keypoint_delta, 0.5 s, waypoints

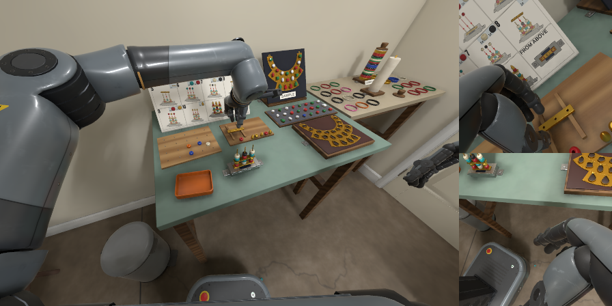R 426 253 150, -44 65 -62, -28 56 78, 96, tips 17 -13 122, 29 106 123, 6 107 125, -18 107 121. L 28 334 490, -2 100 6, 30 6 -95, 23, tips 17 -27 124, 25 -66 125, 6 -66 125, -13 -40 66. Base. Head -2 46. Camera 1267, 0 72 69, 100 0 0

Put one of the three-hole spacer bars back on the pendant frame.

R500500500500500500500500499 L500519525499499506503499497t500500499i500500500m500500500r500500500 B500500500
